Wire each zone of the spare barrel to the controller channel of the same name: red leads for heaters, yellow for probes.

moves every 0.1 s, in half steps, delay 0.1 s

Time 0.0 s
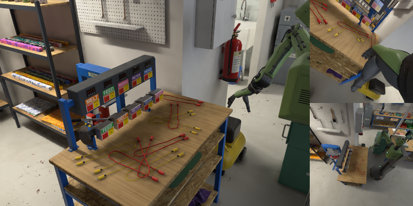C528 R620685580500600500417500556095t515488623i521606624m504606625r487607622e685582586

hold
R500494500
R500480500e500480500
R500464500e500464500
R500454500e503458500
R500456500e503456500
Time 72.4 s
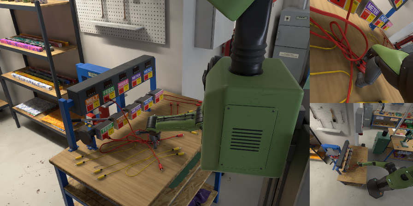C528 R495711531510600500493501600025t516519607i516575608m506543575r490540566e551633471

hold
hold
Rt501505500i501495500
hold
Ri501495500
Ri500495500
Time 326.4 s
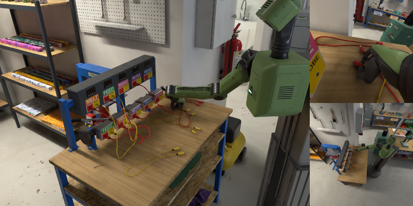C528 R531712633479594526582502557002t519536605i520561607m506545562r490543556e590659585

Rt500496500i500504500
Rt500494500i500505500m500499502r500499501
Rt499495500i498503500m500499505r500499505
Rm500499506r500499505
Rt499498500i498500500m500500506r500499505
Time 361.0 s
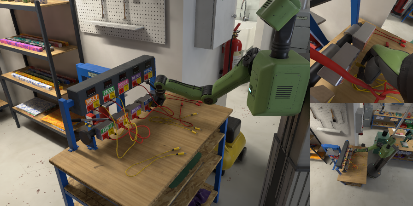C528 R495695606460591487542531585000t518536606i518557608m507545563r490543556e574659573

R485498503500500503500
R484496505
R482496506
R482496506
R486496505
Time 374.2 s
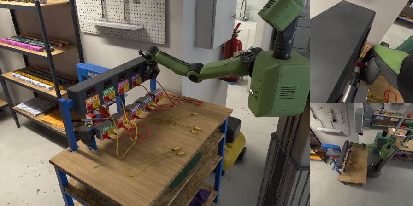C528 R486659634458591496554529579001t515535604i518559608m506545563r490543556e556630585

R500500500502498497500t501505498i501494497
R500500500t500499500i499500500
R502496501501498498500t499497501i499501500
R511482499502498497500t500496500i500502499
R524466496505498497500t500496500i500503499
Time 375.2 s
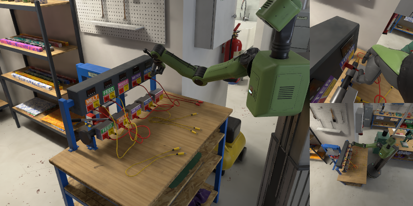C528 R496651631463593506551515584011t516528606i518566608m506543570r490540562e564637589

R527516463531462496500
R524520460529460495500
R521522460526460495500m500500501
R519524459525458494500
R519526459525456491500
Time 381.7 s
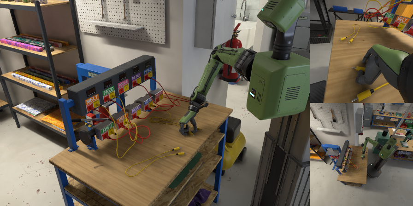C528 R545712552516591461407500463015t517525606i517568608m506543575r490540566e595612610

hold
hold
hold
hold
R502502501502498501500t500504500i500496500
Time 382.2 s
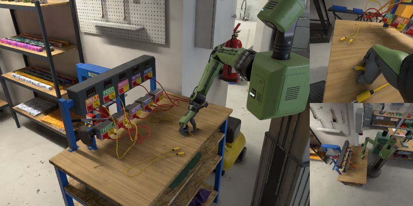C528 R545712552515591461407500464014t517526607i517568608m506543575r490540566e595613610

R503502502502496501500i500495500
R503502502
R500500500500498500500t500502500i501495500
R497492498495492496500t500502500i501495500
R492480494491486495500t500502500i501495500
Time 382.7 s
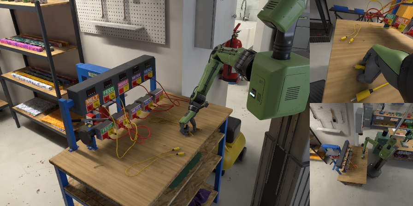C528 R545712552515591462408500461007t517530607i518562608m506543575r490540566e595612610

R485472490487484495500t500503500i500495500
R481466488485484493500t500503500i500495500
R481468488489486494500t500503500i500495500
R485474490492492497500t500503500i501495500
R492486494t500503499i501495499
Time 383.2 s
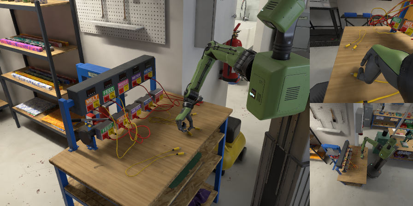C528 R542705550525586456413500450001t517534607i519556608m507543575r490540566e584606609

R500494497498498499500t500503499
Rt500504500i500498500
Rt500503500
R500502500t500498500i499508500
Rt500490501i498514500
hold
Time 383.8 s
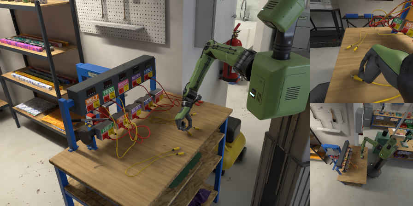C528 R541703549527585455414500448000t517538607i519553608m507544575r490540566e583605609

Ri499507500
Rt500498499
hold
hold
R505506504502502501500
R512514507503504502500
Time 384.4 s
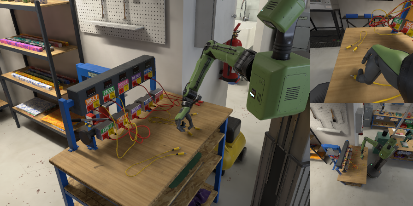C528 R541703549527585455414500448010t517529607i518565608m506544575r490540566e583605609

R520518510503504502500
R521520512506506502500
R518524509509510505500
R513526505511512506500
R509524505512514504500
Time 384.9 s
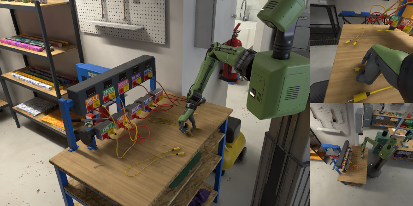C528 R545709552521588458411499454010t517529606i518565608m506544575r490540566e589608610

R505520504512514504500
R503510500508508503500
R501504498503504502500
hold
R500500500
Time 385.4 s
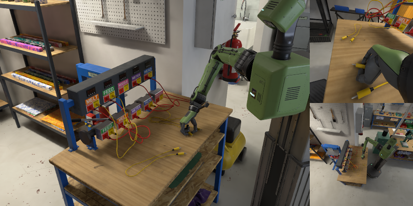C528 R546712552515591462408500461009t517529606i518565607m506544575r490540566e595612610

Rt500503501i500496501
Rt500504501
Ri501495500
Rt500503500i501495500
Ri501495500
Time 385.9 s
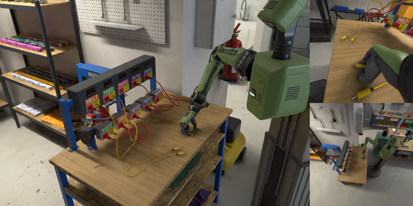C528 R546712552515591462408500461005t518532606i518561608m507544575r490540566e595612610

Rt499502500i500495500
Rt500500499i500498499m500500499r500500499
Rt500506497i501493496m500500497r500500497
Rt501512493i502489492
Rt501510495i502492495m500500497r500500497
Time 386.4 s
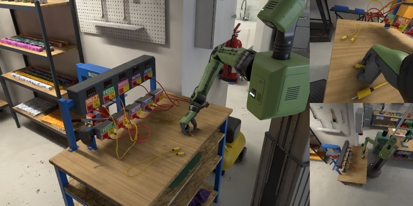C528 R546712552515591462408500461001t518534606i519556607m507544573r490540565e595612610

R498498499500498500500t500506497i501494498m500500497r500500497
R494490495497494498500t500506498m500500497r500500497
R486480492491488495500m500500497r500500497
R479474488491488495500m500500497r500501497
R475472486492492497500
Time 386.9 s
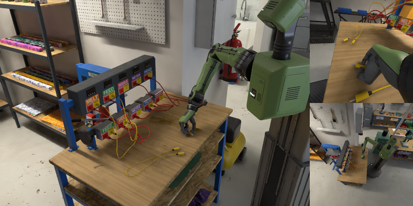C528 R545710552518590461410500457001t518534606i519556608m507544569r490540560e592610610

R477474487494494498500m500500497r500501497
R483480489
R491490493m500500497r500501498
hold
hold
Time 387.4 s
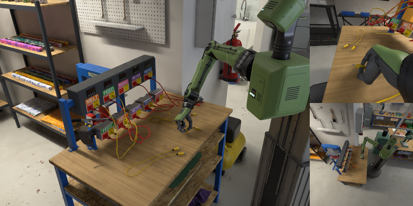C528 R540705549522588458412500453001t518534606i519556608m507544564r490542556e585606609

Rm500501499r500501499
hold
R494498498500502500500t501508496i502493496r500501500
R469492494502514507500t501511494i502490495
R445484490506528512500i502490494
R435484492506542515500t501513493i501489494
R439488500507550513500
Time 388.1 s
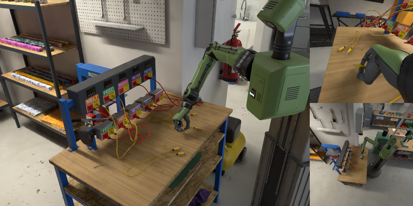C528 R534703548514590458408497462001t518534606i520556607m507545563r490543556e587608609

R448490508506556512500t502515492i502487493
R453490511504558511500t502518490i502485491
R456488514503556510500t503520488i504483489
R458486515501556508500
R459482514498558506500t502516490i503485491m500501499r500500499
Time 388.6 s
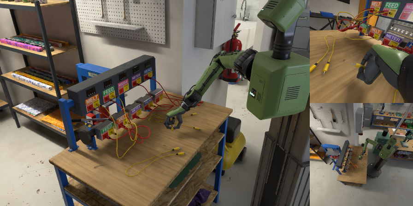C528 R520700549487591461401488505000t518535606i519556608m507545563r490543556e599623608

R459480514495558506500t501513492i502488493
R461480515495556503500t502516490i503485491
R462480516492556501500t501513493i501487493
R462478513487556500500t502516491i501485491
R463478512486556499500t502518489i502483489
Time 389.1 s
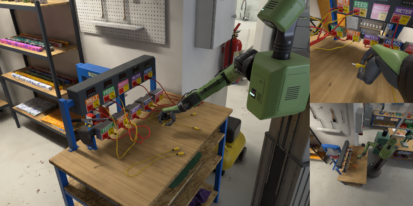C528 R509695554465589471417485554001t518535606i520556608m507546562r490543555e605645597

R466480511485554496500t502515491i501487492
R467480510481554495500t501512493i502489494
R469480507479552494500t502512493
R472482503478552496500
R472482503477550497500
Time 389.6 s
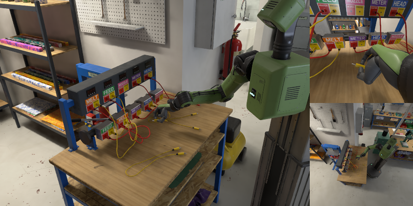C528 R498690556454586478457501590001t518535606i521556608m507546562r490543555e595662581

R473480502477550497500r500500501
R473478499476552499500
R471478498474552500500t502514492i500487492m500499501
R472478496476550502500t502516490i501485490
R472476496478548503500t502512493i500489493
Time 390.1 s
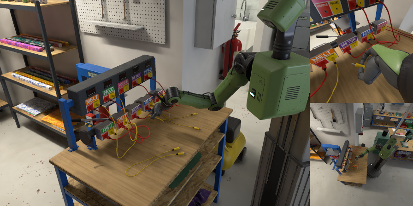C528 R491684556446582481503524597001t518535606i521556608m507545562r490543556e579668567

R475478496479544504500
R481482495484534505500
R490490497492520504500
R497496500
hold
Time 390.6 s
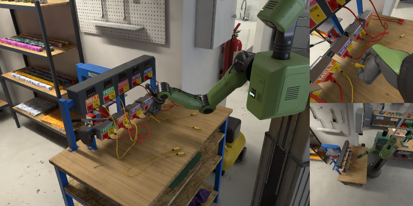C528 R485679555439578488532539586000t519535606i521556608m507545563r490543556e568666559

hold
hold
hold
B500500495
B500500482
B500500467
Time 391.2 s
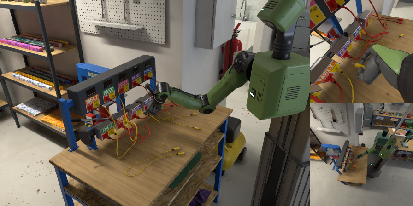C528 R485679556438578488534539586000t519535606i521556608m507545563r490543556e568666560

B500500460
R502500501 B500500469
B500500486
R498500496
hold
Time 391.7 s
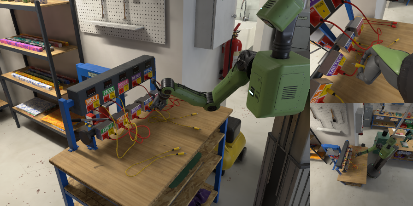C528 R493679571437578495542540582000t519535606i521556608m507545563r490543556e576666566

hold
hold
hold
hold
hold
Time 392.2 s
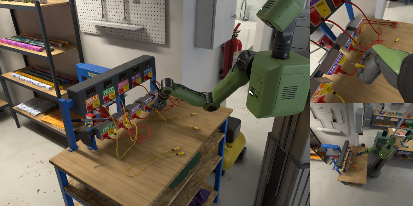C528 R492679570437578494542540582000t519535606i521556608m507545563r490543556e575666566

R487504507499504494500
R475510519497508488500
R462514526494510482500
R457516530492512478500t503513493
R459518529490510474500t503514492i500487492
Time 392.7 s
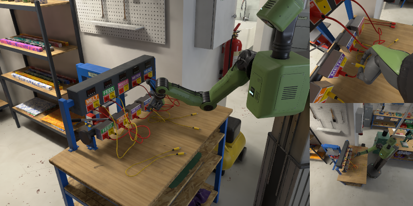C528 R488682574443582495549538579000t519535606i521556608m507545563r490543556e569664564

R466524524488508473500t503516490i501485490
R478534516488508476500t503519489i502483489
R489544507490506480500t502521487i503482488
R499542502494504488500t502523485i505480486
R502534501t500522486i505479484
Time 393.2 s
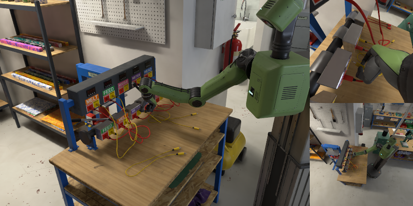C528 R481690578463592490562533571000t521536606i519556608m507545563r490543556e554655559

R502520501500500500500t499518489i504482488m500501499r500501499
Rt498514492i503486491m500501498r500501498
Rt499512494i503487493r500500499
Rm499500500
Rt500512493i503487492m500500501
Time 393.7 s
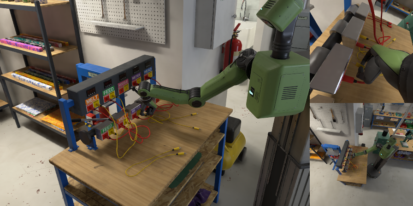C528 R481695579464593490563532570000t519536606i518556608m507546562r490544555e554655559

hold
hold
hold
hold
hold
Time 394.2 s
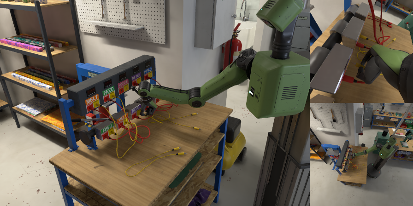C528 R481695579464593490563532570000t519535607i518556609m507546562r490544555e554655559

hold
hold
hold
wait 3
R500500500502494504500
R499500502505486509500
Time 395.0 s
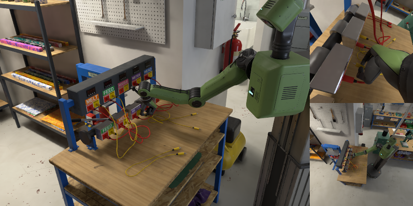C528 R481695579464593490563532570000t519535607i518556609m507546562r490544555e554655559

R499500502506484512500
R499500502507486511500
R499500502504490508500
hold
R498500499500500500500
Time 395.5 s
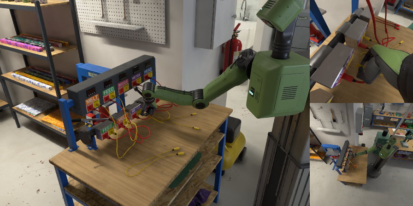C528 R480695579458590489552534578000t519535607i518556609m507546562r490544555e559659561

hold
hold
R500502500500500503500
R498502503502500504500
R495502506
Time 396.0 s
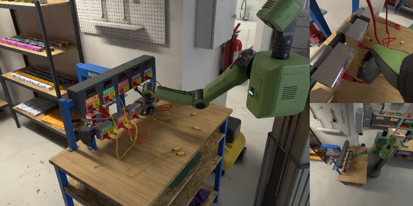C528 R480695579457590489552534579000t519535607i518556609m507546562r490544555e559659561

R492500507
R489500507
R488500506499500502500
R487500507
R487500507t501515491i503484490r500500501
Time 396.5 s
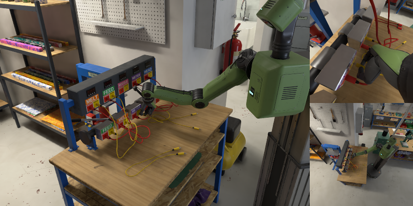C528 R478695581456589490552534579000t518535606i518556609m507546562r490544555e558658561

R487500507t502518489i504482488
Rt502520488i504480486
Rt503522486i505478484
Rt503524484i505476482
Rt504525482i506476480
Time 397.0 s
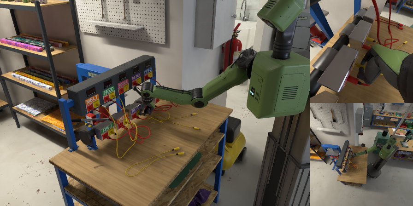C528 R477695581456589489552535578000t518536606i518556609m507546562r490544556e557657561

R490500503
R486498505
R485498506
R484498508
R481498508500498503500
R480498510
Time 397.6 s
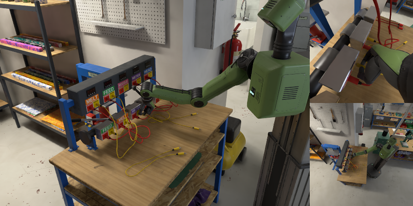C528 R476695582456589489552535578000t517536606i518556609m507546562r490544556e556656561

hold
R481498508499500502500
hold
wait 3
R481498508
R480498510
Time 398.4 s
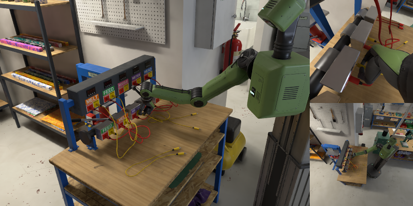C528 R476695582456589489552535578000t516537606i518557609m507546562r490544556e556656560

R479498511
hold
hold
R485500506
hold
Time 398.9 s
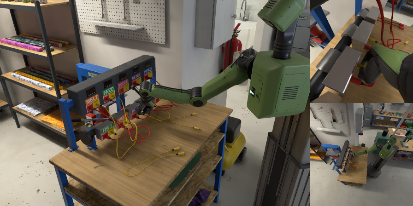C528 R475695582456589489552535578000t516537606i518557609m507546562r490544556e555655560

Ri506475480
R492500504t504518488i504481486m500499503r500499502
R500500500502498501500t502505496i501495495m500498507r500497506
Rt501495501i499506499m500497509r500498506
R500498500t501493502i499508499m500498506r500497507
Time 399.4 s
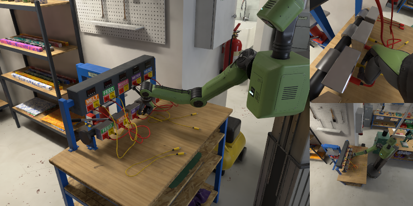C528 R475695582455589489551535578000t517536606i518557608m507544565r490542558e556656561

R513482500501500498500t501492503i499508500m500499504r500499505
R528466497504500498500t500496500
R539464490505500497500t500499499i500501500m499501503
R541472484504498498500t500501499
R530478481504494501500
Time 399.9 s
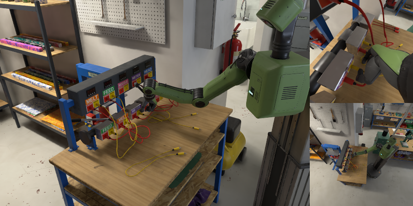C528 R481689581457590492551532580010t518529607i518565607m506543573r490540565e559658563

R518482484505488507500
R507486488507482508500i500499500
R501488488507478511500
R499486489509476512500
R500486487509476512500
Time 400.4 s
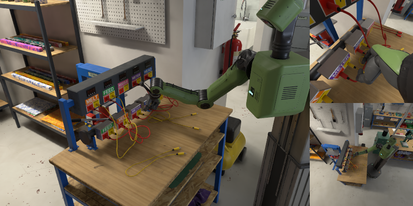C528 R485684577452587491537530588009t518529607i518565608m506543574r490540566e566662565

R501486486510474513500
R504486485512472514500
R507488485513470515500
R511490483513468515500
R515492481516464515500
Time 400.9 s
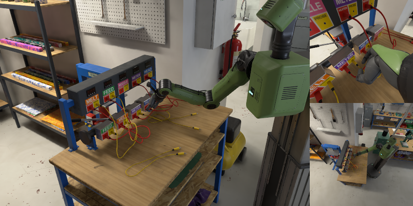C528 R485681574444582486510523597009t518530607i518565608m506543574r490540566e576665569

R519492482519462515500
R525498481520460516500
R528504484522458514500
R531508483523456513500
R531512486523456510500
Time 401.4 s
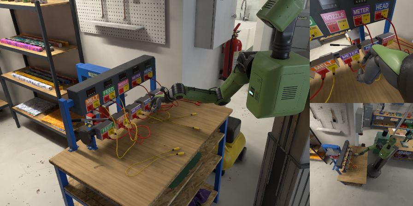C528 R491680569440577479473504596009t518530607i518565608m506543574r490540566e592665579

R534518489522454507500
R533520490522454504500
R535522491520454503500
R535524491520454500500
R536528493518452499500
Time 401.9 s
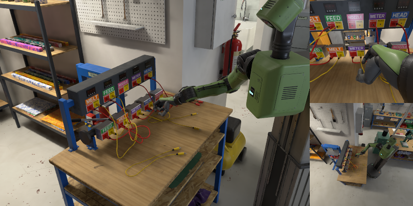C528 R500684567446579471436484575009t518530607i518565608m506543574r490540566e608653594

R536530493517452498500
R538528494514452495500
R539526492512450494500
R541526494509450492500
R542526492506450492500
